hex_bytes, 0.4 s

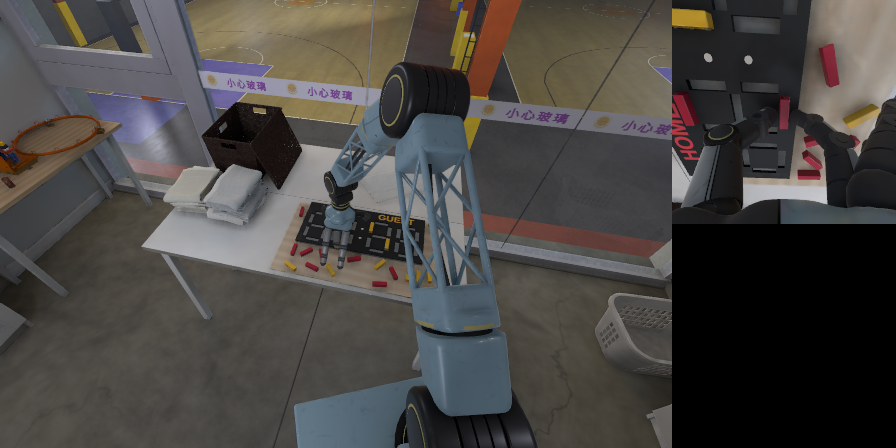R 15 883 750, 0 100 0, -24 0 -97, 15, tips 0 -21 176, 30 124 158, 0 18 178, -30 124 158. Camera 929, 0 73 68, 100 0 0

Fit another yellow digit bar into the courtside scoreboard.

6FE8F96B08008008CBE058007EB801800800800800800800800800800
